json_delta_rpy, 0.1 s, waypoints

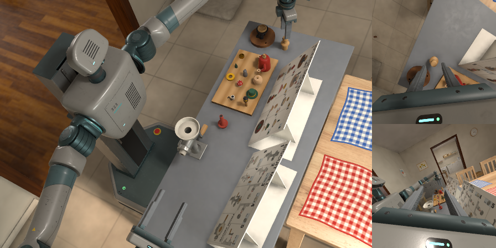R 543 -294 1189, -1 100 0, 84 1 -55, 70. L 544 664 902, 0 0 -100, 60 -80 0, 50. Base. Camera 925 -473 2275, -37 34 -86, 87 46 -19

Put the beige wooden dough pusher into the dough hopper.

{"right": {"rotation": {"roll": 0.1, "pitch": 0.9, "yaw": -0.1}}, "left": {"position": {"x": -0.1, "y": 0.4, "z": -16.8}, "rotation": {"roll": 0.0, "pitch": -0.5, "yaw": 0.1}}, "base": {"forward": 0.0, "left": 0.1, "turn_left": 0.0}}
